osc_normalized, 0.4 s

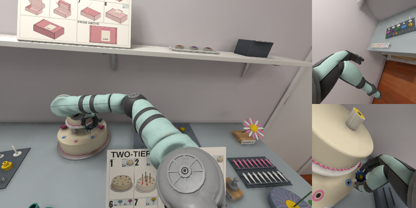R 570 -449 159, 0 0 -100, -7 -100 0, 30, tips 13 17 104, 20 60 105, 5 60 105. L 408 365 506, 0 0 -100, -100 0 0, 81, tips 13 10 103, 18 -89 104, 3 -90 105. Base. Head -66 27. Camera 78 -83 615, 32 -81 -48, -91 -41 8

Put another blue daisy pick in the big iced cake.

[0.000, 0.007, -0.062, -0.004, 0.004, 0.000, 0.35, 0.000, 0.000, 0.000, 0.000, 0.000, 0.000, 0.000, 0.000, 0.000, -0.001, 0.000, 0.000, 0.000, 0.000, 0.000, -1.00, 0.000, 0.000, 0.000, 0.000, 0.000, 0.000, 0.000, 0.000, 0.000, 0.000, 0.000, 0.000, 0.000, 0.000]
